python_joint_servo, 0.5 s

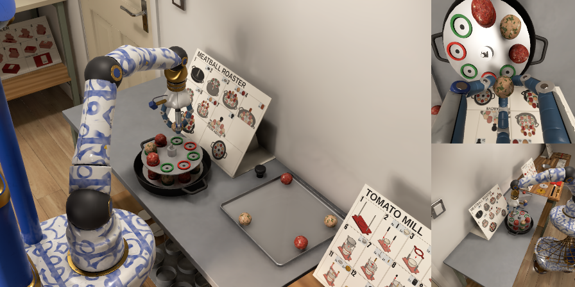R joints -54 42 -32 77 23 68 -42, 505 310 155, -2 0 -100, 47 88 -1, 32, tips 0 -24 146, 22 13 146, -20 12 146. Torso joints 515. Base. Camera -262 -990 1235, 46 65 -61, 82 -58 0
arm.servo_j([-0.942, 0.737, -0.556, 1.351, 0.403, 1.179, -0.738])
arm.gripper.move(0.032)
arm.move_thumb(0.000, -0.024, 0.146)
arm.move_index(0.022, 0.013, 0.146)
arm.move_middle(-0.020, 0.012, 0.146)
torso.move(0.515)
base.move(0.000, 0.000, 0.000)

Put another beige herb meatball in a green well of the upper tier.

arm.servo_j([-0.946, 0.756, -0.545, 1.322, 0.408, 1.183, -0.719])
arm.gripper.move(0.017)
arm.move_thumb(0.000, -0.018, 0.144)
arm.move_index(0.014, 0.009, 0.143)
arm.move_middle(-0.013, 0.008, 0.143)
